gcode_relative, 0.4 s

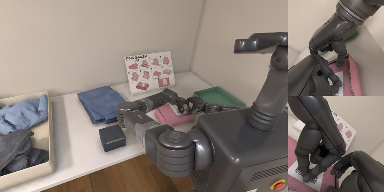R 541 -153 88, 50 5 -87, 86 8 50, 23, tips 15 28 124, 24 66 125, 6 66 125, -10 40 66, -21 39 59. L 516 -94 78, 7 -16 -99, -42 89 -17, 0, tips 8 -45 122, 19 -48 125, 6 -44 68, -10 -41 60, -21 -40 55. Base. Camera -246 400 791, 79 -24 -57, -26 -96 5

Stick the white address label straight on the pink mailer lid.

T1 G91 G1 X0.1 Y-2.9 Z22.5 A0.2 B0.0 C1.1 S47.7
T1 M100 (thumb) -0.9 -13.4 -1.0
T1 M100 (index) 0.2 11.6 -0.3
T1 M100 (middle) 0.0 10.3 0.0
T2 G91 G1 X1.4 Y5.5 Z23.2
T2 M100 (thumb) -1.1 10.9 0.5
T2 M100 (index) -0.5 -10.6 1.8
T2 M100 (middle) 0.0 0.1 1.8
T2 M100 (ring) 0.1 -0.1 1.2
T2 M100 (little) -0.3 0.1 0.9
